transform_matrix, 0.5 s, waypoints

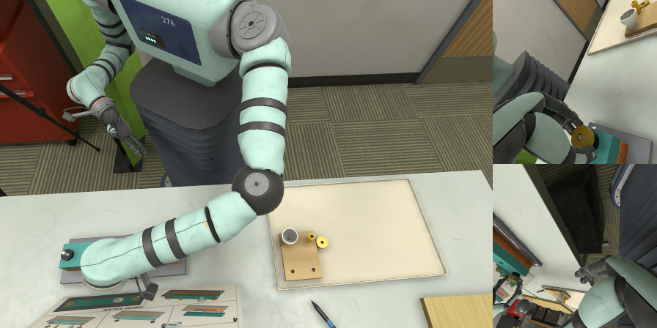R 307 -18 133, 43 87 25, -21 36 -91, 81, tips 13 -10 103, 18 89 104, 3 90 105. L 470 211 87, 0 -1 -100, 100 0 0, 27, tips 14 -19 104, 18 -59 105, 3 -59 105. Base. Camera 550 440 792, -45 -21 -87, -47 88 3
right matrix: 0.877 -0.207 0.434 0.307 -0.344 0.361 0.867 -0.018 -0.336 -0.909 0.245 0.133; gripper: 0.081; thumb: 0.013 -0.010 0.103; index: 0.018 0.089 0.104; middle: 0.003 0.090 0.105
left matrix: -0.002 1.000 -0.001 0.470 1.000 0.002 -0.005 0.211 -0.005 -0.001 -1.000 0.087; gripper: 0.027; thumb: 0.014 -0.019 0.104; index: 0.018 -0.059 0.105; middle: 0.003 -0.059 0.105
base: 0.000 0.000 0.000

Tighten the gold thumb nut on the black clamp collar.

right matrix: 0.877 -0.206 0.434 0.307 -0.345 0.360 0.867 -0.019 -0.335 -0.910 0.245 0.133
left matrix: -0.002 1.000 0.000 0.469 1.000 0.002 -0.004 0.210 -0.004 0.000 -1.000 0.086; gripper: 0.036; thumb: 0.013 -0.014 0.104; index: 0.017 -0.064 0.105; middle: 0.003 -0.063 0.105
